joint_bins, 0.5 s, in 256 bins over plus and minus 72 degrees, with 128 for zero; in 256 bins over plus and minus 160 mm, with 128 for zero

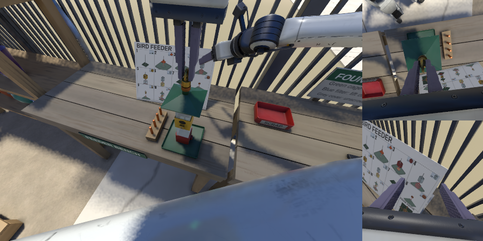R joints 118 56 -123 109 -125 43 65, 636 -257 262, 78 11 -62, 14 -99 0, 88. L joints 114 -7 -83 64 -70 103 -136, 423 -91 351, 0 0 -100, 50 86 0, 16. Torso joints 402. Base. Head -12 54. Camera 141 -16 541, 58 -12 -81, -21 -98 0

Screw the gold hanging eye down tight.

128 128 128 128 128 128 128 176 129 128 126 128 130 127 147 89 128 128 128 128 128 128
